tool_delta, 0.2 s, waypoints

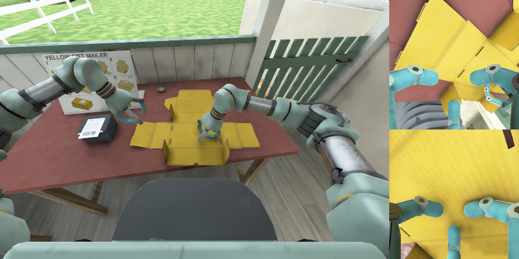R 42 503 396, -32 95 1, 47 16 -86, 31, tips 0 -24 133, 20 12 133, -21 12 133. L -231 402 410, 44 90 4, 36 -22 91, 46, tips 0 31 133, 27 -15 132, -27 -16 133. Base. Head 0 49. Camera 513, 0 75 66, 100 0 0

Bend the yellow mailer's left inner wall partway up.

R502502513501497500509t500499500i514502507m500500500 L545478533504508506499t500500500i500500500m500500500 E500499
